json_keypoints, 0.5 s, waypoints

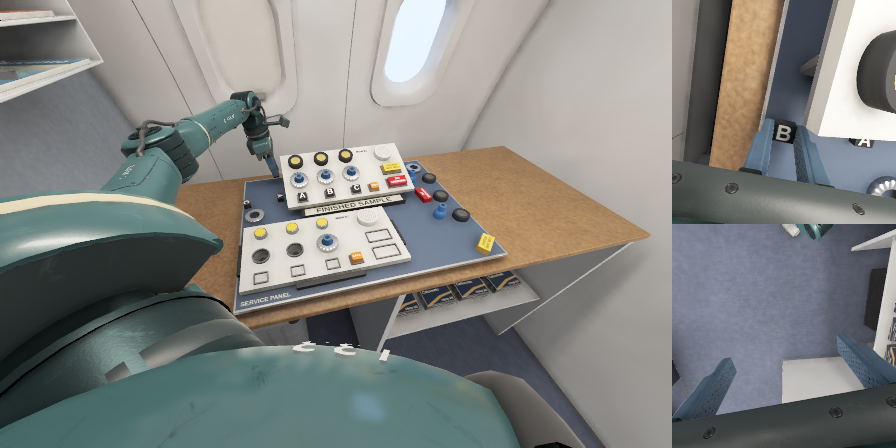R 243 -440 202, 1 0 -100, 54 84 0, 110. L 511 596 69, 14 -12 -98, -66 -75 0, 23. Base. Head 36 45. Camera 96 48 471, 58 41 -71, 58 -81 0
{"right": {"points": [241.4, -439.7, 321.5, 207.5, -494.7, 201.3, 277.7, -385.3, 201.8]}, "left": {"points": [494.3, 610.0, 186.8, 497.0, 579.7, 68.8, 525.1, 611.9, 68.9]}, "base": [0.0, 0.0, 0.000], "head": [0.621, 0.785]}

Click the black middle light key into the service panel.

{"right": {"points": [241.4, -439.9, 321.3, 207.5, -494.8, 201.1, 277.7, -385.4, 201.6]}, "left": {"points": [484.6, 576.4, 285.2, 494.6, 554.3, 167.2, 507.2, 570.0, 167.1]}, "base": [-0.1, -0.2, 0.000]}
